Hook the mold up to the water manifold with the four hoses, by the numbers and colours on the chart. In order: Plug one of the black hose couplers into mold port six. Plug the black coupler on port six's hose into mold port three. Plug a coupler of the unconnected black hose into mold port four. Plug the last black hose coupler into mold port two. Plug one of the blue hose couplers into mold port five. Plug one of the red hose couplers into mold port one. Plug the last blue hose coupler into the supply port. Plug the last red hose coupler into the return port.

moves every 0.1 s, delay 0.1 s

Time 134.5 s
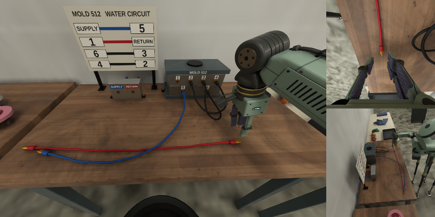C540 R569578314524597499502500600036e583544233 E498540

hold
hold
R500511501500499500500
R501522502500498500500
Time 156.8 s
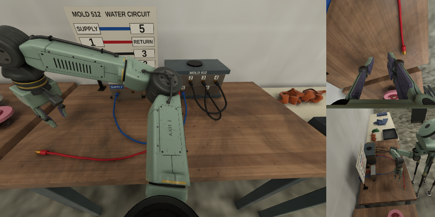C540 R403576322478597510462501408036e502547327 E498540

R478502467499482501500e477504501
R478503467500483500500e475502499
R481504472500487500500
R487505480500493500500
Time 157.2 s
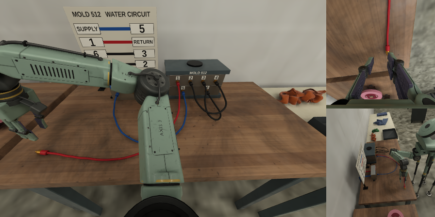C540 R394577309477597504486501401036e493547327 E498540

R493503489
R497502496
R499500499
R500500500
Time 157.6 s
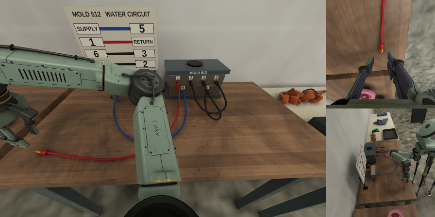C540 R391578305476597503490500401036e488548326 E498540

hold
R501505500
R503515498
R504526498
R504535498e508514506
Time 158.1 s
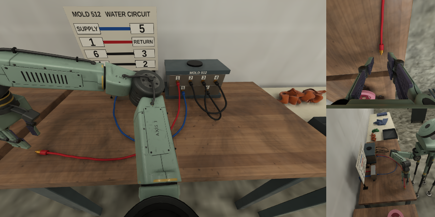C540 R392581304476597503489500401036e489549327 E498540

R503538499e507515506
R502533499e505515505
R501525499499499500500e503513504
R500516500
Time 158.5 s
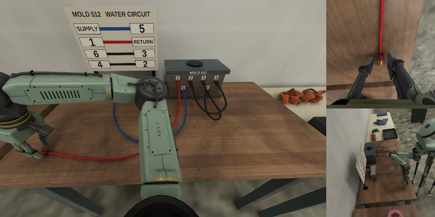C540 R393595303476597503489500401036e491556329 E498540

R500508500
R500503500
hold
R500501500500500500464
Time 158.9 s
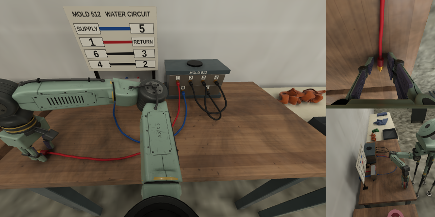C540 R393599303476597502490500400036e492558330 E498540

hold
hold
hold
hold
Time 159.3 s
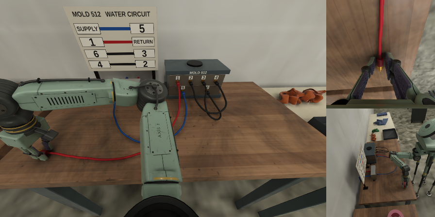C540 R393599303476597502490499400021e492558330 E498540

hold
hold
hold
hold
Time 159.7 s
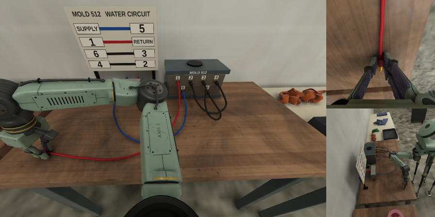C540 R393599303476597502490499400017e492558330 E498540

hold
R502492502501501500500
R505483506501503500500
R516474515500509500500
R526472525499515500500
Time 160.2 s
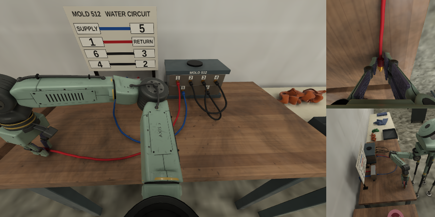C540 R395595305476597503487500401016e493556330 E498540

R533476532500519500500e534486497
R534483533500520499500e535486495
R534486532500520499500
R532489530500520500500
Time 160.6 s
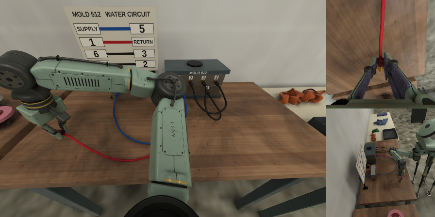C540 R408586318478597509461500408016e505551328 E498540

R531491530500520500500
R531492530500520499500
R531492531500520499500e525492492
R531493530500520499500e525491491
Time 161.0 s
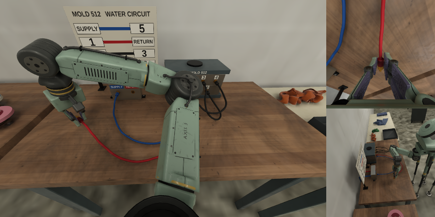C540 R421582330481597514437499422016e517549326 E498540

R531494530501520500500
R531496530501520500500
R531497531500521500500
R531499531500520500500
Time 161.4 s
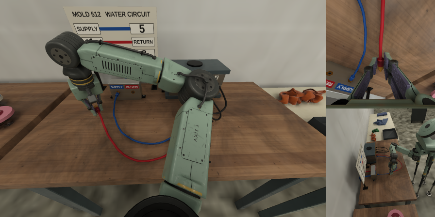C540 R434580343486597520418500443016e527547323 E498540

R531501532500520499500e516496492
R532502534500520499500e516497492
R532505535500520500500e514499493
R532509535501520500500
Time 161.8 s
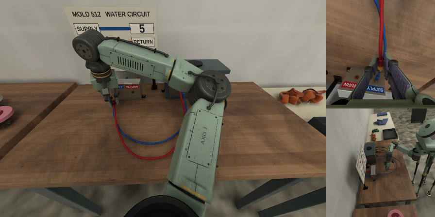C540 R447580356493597522405500469016e534546320 E498540

R530514536501519500500
R525516535500516499500
R516515527500510499500
R507510519501505500500
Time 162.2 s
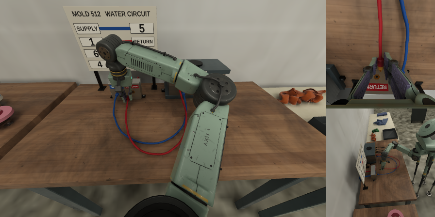C540 R458586371499597523400500494016e538548319 E498540

R502505508
hold
R500500500
hold
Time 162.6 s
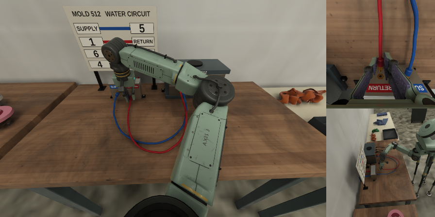C540 R459588374499597524400500496016e538550319 E498540

R499499501
R499499505e497496500
R500499510
R500499513
R499500512
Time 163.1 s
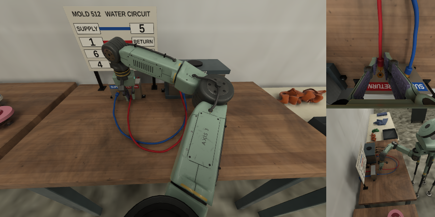C540 R459587376499597524400500496016e537549320 E498540

R499500510
R500500509
R500500508500501500500
R500500507
